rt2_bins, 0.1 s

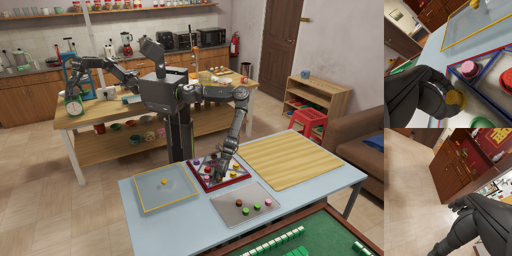R 359 -439 400, 0 0 -100, 100 0 0, 81, tips 13 -10 103, 18 89 104, 3 90 105, -11 90 102, -24 88 86. L 331 505 39, 0 -1 -100, -99 14 0, 25, tips 13 -18 105, 20 -56 106, 5 -56 105, -8 -34 50, -18 -34 45. Base. Camera 1255 842 934, -76 -40 -50, -45 89 -4

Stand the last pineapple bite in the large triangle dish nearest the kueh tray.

0 128 128 128 128 128 128 0 128 128 128 128 128 128 128 128 128 128 128 128 128 128 128 128 128 128 128 128 128 223 128 130 128 128 126 128 128 127 129 128 128 128 128 128 128 128 128 128
